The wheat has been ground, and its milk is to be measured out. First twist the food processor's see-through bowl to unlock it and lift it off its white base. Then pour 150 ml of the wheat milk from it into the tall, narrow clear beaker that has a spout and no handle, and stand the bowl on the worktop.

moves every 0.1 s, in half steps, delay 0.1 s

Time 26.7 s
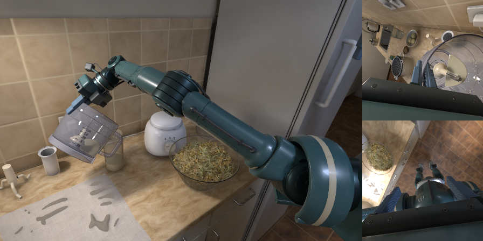C531 R627526388500600501599500490110e682502346 L418592404431565469544572553006e502548362

hold
hold
hold
hold
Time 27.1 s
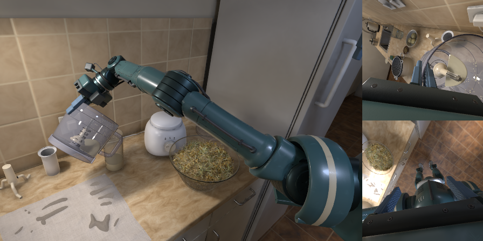C531 R627526388500600501599500490110e682502346 L418592404431565469544572553006e502548362

hold
hold
hold
hold
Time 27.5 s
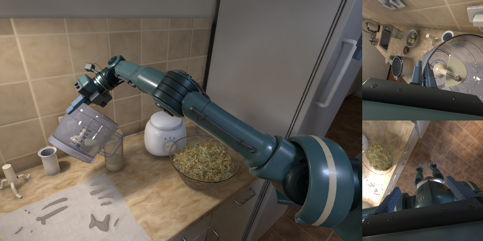C531 R627526388500600501599500490110e682502346 L418592404431565469544572553006e502548362

hold
L505500493503498497500
L507504483506496498500
L513510470510492496500e483500454
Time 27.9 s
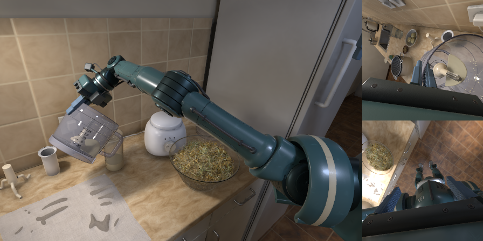C531 R627526388500600501599500490110e682502346 L418592404431566469544572554006e501548362

L520514459515488492500e480500438
L529522448519484488500e486488433
L532526440523482487500e492478424
L538530434526480487500e497478418
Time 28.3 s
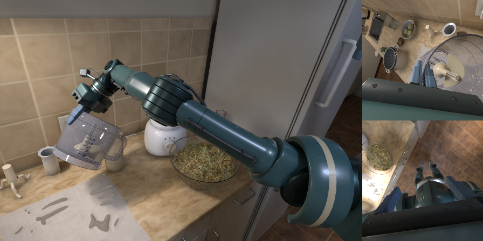C531 R627526388500600500599500490110e682502346 L422597394438573471542562566006e498547350

L539530436528478486500e502478421
L541532437526478485500
L542532442528478486500
L550532453528478489500
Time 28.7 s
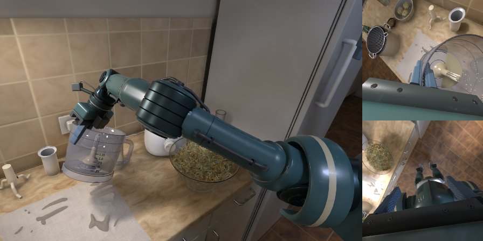C531 R627526388500600500599500490110e682502346 L430605381449583479536543583006e498542333

L559530470528478489500
L567526491526478490500
L576524507527476495500
L581524519529476496500
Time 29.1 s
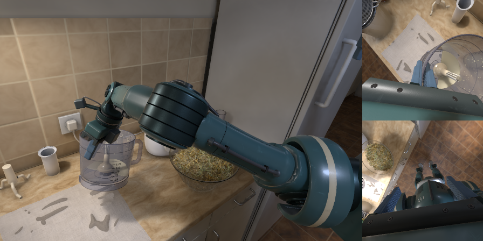C531 R627526388500600500599500490110e682502346 L443612376457590488524524594006e501538322

L583524525529476496500
L585526529527476495500
L583534531527478495500
L571554528526482496500
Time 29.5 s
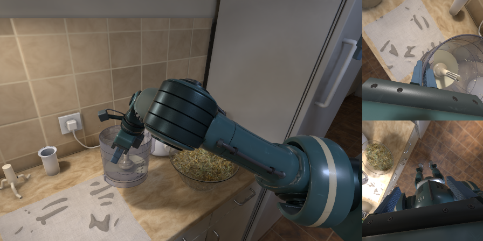C531 R627526388500600501599500490110e682502346 L460618382460592498507505600006e503535318

L554574522520484496500
L530582513511490498500
L512580505e476538524
L504564502
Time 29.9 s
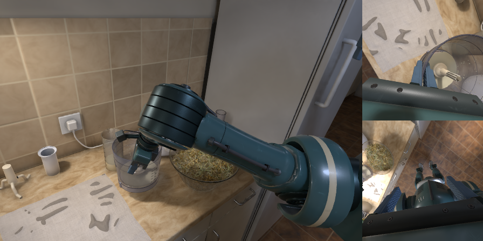C531 R627526388500600501599500490110e682502346 L470634386461592504497494600006e501539321

L501546501
L500528500
L501520501
L501514501
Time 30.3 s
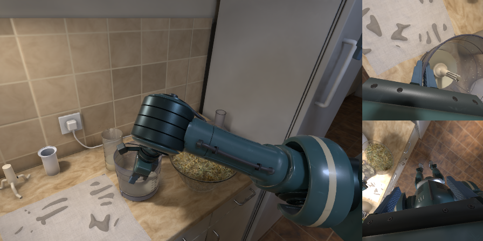C531 R627526388500600501599500490110e682502346 L470644386461592504497494600006e497545325

L501512499503500497500
L501510499
hold
hold
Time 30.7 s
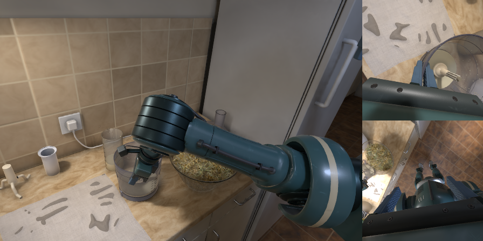C531 R627526388500600501599500490110e682502346 L470645386460591506497492600006e497545326

hold
L500506500499500496530
L500500500
hold
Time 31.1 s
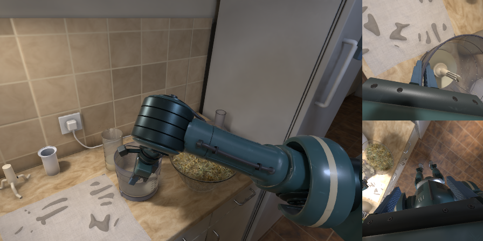C531 R627526388500600501599500490110e682502346 L470645386460592506497493600012e497545326

L501494499
L506488498
L510480499
L517462498
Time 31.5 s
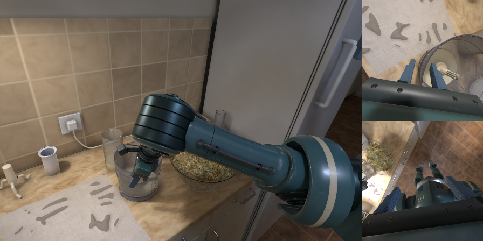C531 R627526388500600501599500490110e682502346 L470644386461592506497493600036e497545325

L523444496500500500508
L529426493
L532418493500500500519
L527422497
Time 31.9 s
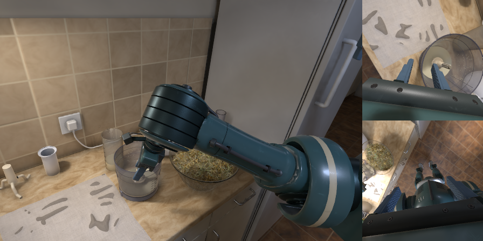C531 R627526388500600501599500490110e682502346 L476630385461592506497492600048e501538320

L520432498500500500513
L513452499
L507470499
L501488499
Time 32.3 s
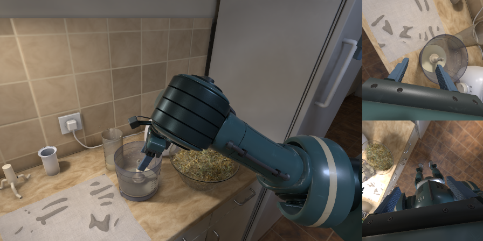C531 R627526388500600501599500490110e682502346 L479618384461592506497492600065e506532315

L500498500
L500500500
hold
hold
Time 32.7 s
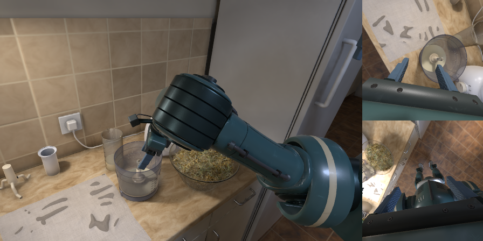C531 R627526388500600501599500490110e682502346 L480616384461592506497492600065e507532314

hold
hold
hold
hold
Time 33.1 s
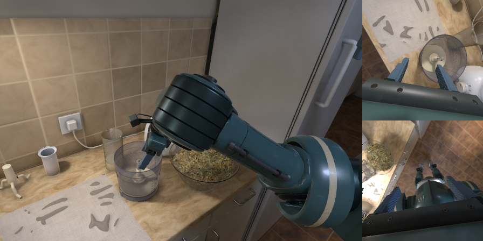C531 R627526388500600501599500490110e682502346 L480616384461592506497492600065e507532314

hold
hold
hold
hold
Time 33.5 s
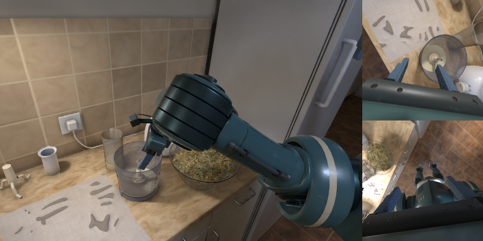C531 R627526388500600501599500490110e682502346 L480616384461592506497492600065e507532314

hold
hold
hold
hold
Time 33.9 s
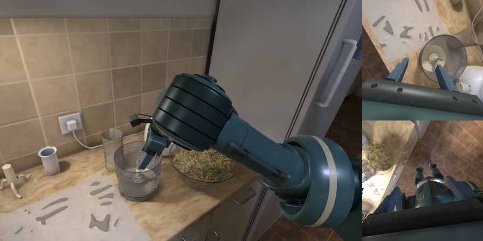C531 R627526388500600501599500490110e682502346 L480616384461592506497492600065e507532314

hold
hold
hold
hold
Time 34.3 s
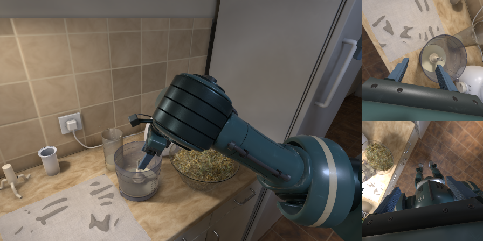C531 R627526388500600501599500490110e682502346 L480616384461592506497492600065e507532314

hold
hold
hold
hold
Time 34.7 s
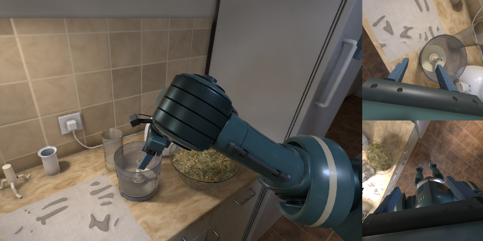C531 R627526388500600501599500490110e682502346 L480616384461592506497492600065e507532314

hold
hold
hold
hold
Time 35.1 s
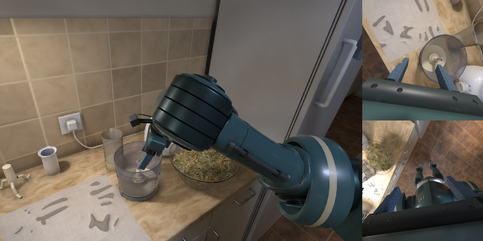C531 R627526388500600501599500490110e682502346 L480616384461592506497492600065e507532314

hold
hold
hold
hold
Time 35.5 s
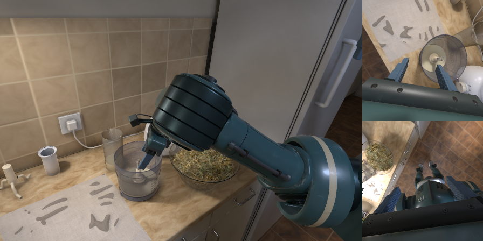C531 R627526388500600501599500490110e682502346 L480616384461592506497492600065e507532314

hold
hold
hold
hold
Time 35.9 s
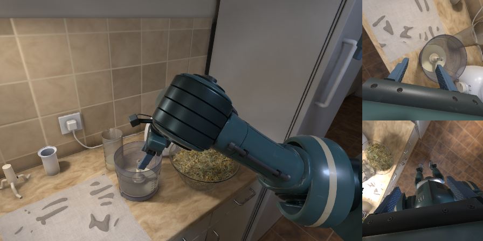C531 R627526388500600501599500490110e682502346 L480616384461592506497492600065e507532314

hold
hold
hold
hold
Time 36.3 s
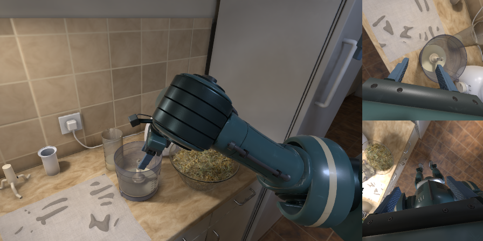C531 R627526388500600501599500490110e682502346 L480616384461592506497492600065e507532314

hold
hold
hold
hold
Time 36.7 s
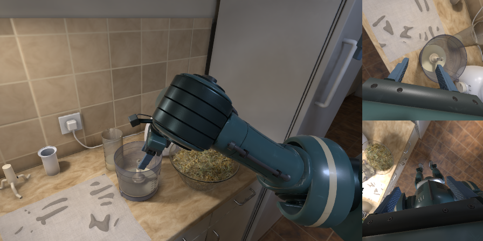C531 R627526388500600501599500490110e682502346 L480616384461592506497492600065e507532314

hold
hold
hold
hold
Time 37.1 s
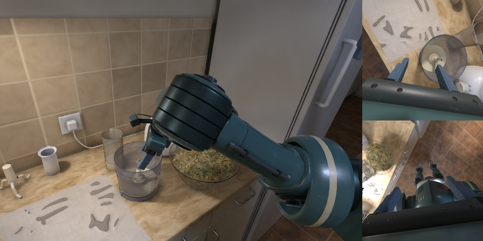C531 R627526388500600501599500490110e682502346 L480616384461592506497492600065e507532314

hold
hold
hold
hold
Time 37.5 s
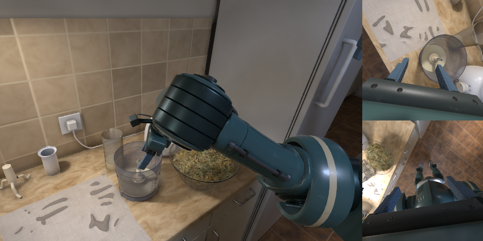C531 R627526388500600501599500490110e682502346 L480616384461592506497492600065e507532314

hold
hold
hold
hold
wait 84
done
